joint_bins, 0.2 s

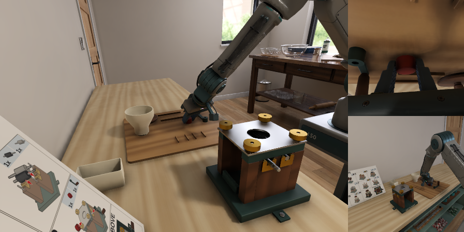R joints 6 38 -17 105 -54 27 105, 572 -290 28, 15 -59 -79, 97 25 0, 30. Torso joints 490. Base. Camera 824 374 342, -25 -89 -39, -95 30 -6

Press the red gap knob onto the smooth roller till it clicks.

125 116 131 131 131 137 119 47 128 128 128 128
